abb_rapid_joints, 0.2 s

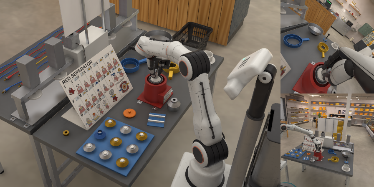R joints 40 22 93 -59 63 67, 475 -498 931, -1 -1 -100, -22 -98 1, 10, tips 22 49 177, 34 78 178, 9 81 178, -14 61 80, -31 59 73. Torso joints 424. Base. Camera -19 950 2086, 29 -71 -65, -93 -38 0
MoveAbsJ [40.3,21.8,93.0,-59.2,63.3,67.3], vmax, fine, tool0;
g_MoveTo 9.7;
Set_thumb [21.8,48.9,176.7];
Set_index [34.0,78.4,178.0];
Set_middle [9.1,81.3,178.5];
Set_ring [-14.1,60.7,79.9];
Set_little [-31.1,59.5,72.6];
Set_torso [424.4];
Set_base [0.0,0.0,0.0];

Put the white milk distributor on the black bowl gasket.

g_MoveTo 10.5;
Set_thumb [21.8,48.0,176.6];
Set_index [34.0,79.4,178.0];
Set_middle [9.1,82.3,178.5];
Set_ring [-14.3,61.0,79.4];
Set_little [-30.2,58.6,73.3];
Set_base [0.0,0.2,0.0];
